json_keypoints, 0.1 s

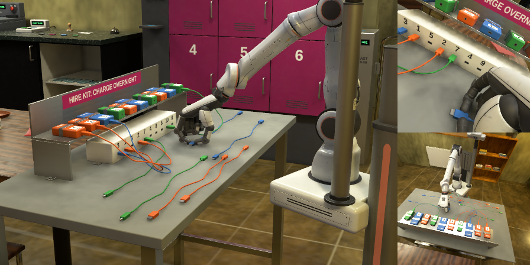R 513 211 817, -7 17 -98, 92 39 1, 0, tips 25 50 154, 29 82 157, 9 61 96, -14 57 86, -30 57 78. Base. Camera -864 1466 1401, 70 -66 -28, -68 -73 0
{"arm": {"points": [520.9, 190.5, 934.9, 503.7, 206.7, 816.8, 522.3, 214.6, 816.9], "thumb": [24.8, 49.9, 153.7], "index": [28.9, 81.8, 156.6], "middle": [9.3, 61.3, 96.3], "ring": [-13.6, 56.9, 86.1], "little": [-29.7, 56.6, 77.7]}, "base": [0.0, 0.0, 0.000]}

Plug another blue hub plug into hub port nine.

{"arm": {"points": [521.5, 191.2, 938.2, 504.3, 207.4, 820.1, 522.7, 215.3, 820.2], "thumb": [25.8, 60.2, 149.3], "index": [27.4, 70.9, 150.4], "middle": [9.3, 61.3, 92.2], "ring": [-14.1, 58.0, 82.0], "little": [-29.7, 57.7, 74.6]}, "base": [0.0, 0.1, 0.000]}
